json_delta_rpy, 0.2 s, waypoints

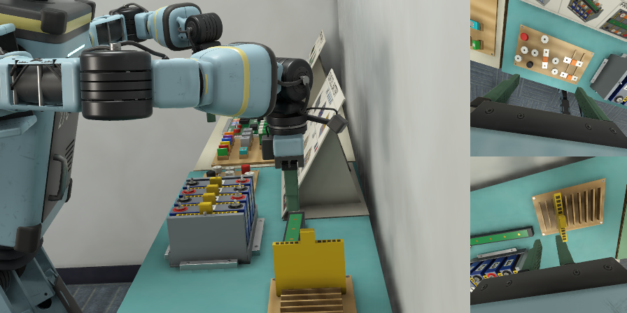R 520 -287 167, 0 0 -100, -9 -100 0, 28. L 375 333 205, 0 0 -100, 0 -100 0, 110. Base. Camera 440 -1474 572, -1 97 -26, 100 -1 -9

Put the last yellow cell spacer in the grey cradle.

{"right": {"position": {"x": 13.6, "y": -30.3, "z": -3.1}, "rotation": {"roll": -0.2, "pitch": -0.1, "yaw": 0.0}}, "left": {"position": {"x": 0.3, "y": 0.3, "z": 0.0}}}
